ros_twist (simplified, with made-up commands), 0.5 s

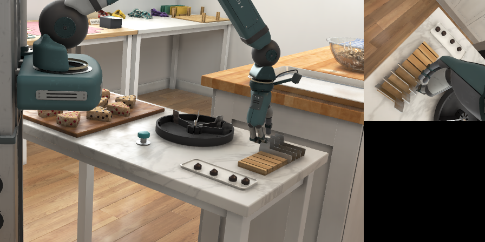R 619 38 67, 46 39 -80, -61 -51 -60, 15, tips 15 32 125, 24 61 125, 6 62 125. Base. Camera 56 -1306 534, 22 93 -30, 98 -21 8

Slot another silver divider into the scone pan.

twist: {linear: {x: 0.001, y: 0.001, z: -0.037}, angular: {x: 0.00, y: 0.00, z: -0.01}}
gripper: {position: 0.014}
thumb: {thumb_x: 0.000, thumb_y: 0.000, thumb_z: 0.000}
index: {index_x: 0.000, index_y: 0.000, index_z: 0.000}
middle: {middle_x: 0.000, middle_y: 0.000, middle_z: 0.000}
cmd_vel: {linear: {x: 0.000, y: 0.000}, angular: {z: 0.000}}
